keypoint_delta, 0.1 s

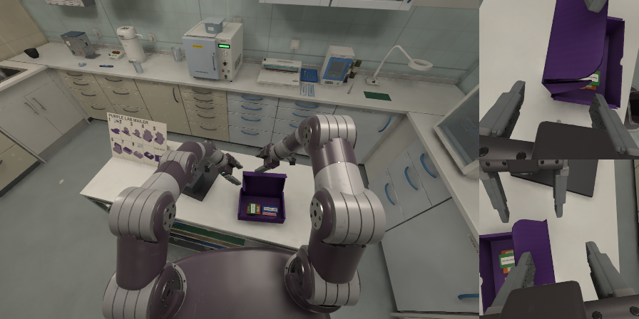R 87 663 520, -48 84 26, 6 -26 96, 66. L -5 738 505, 59 81 -2, -9 5 -99, 84. Base. Camera 956, 0 77 63, 100 0 0

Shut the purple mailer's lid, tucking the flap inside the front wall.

R499500499500500501500500501 L476502477488507500487510500 B500500500
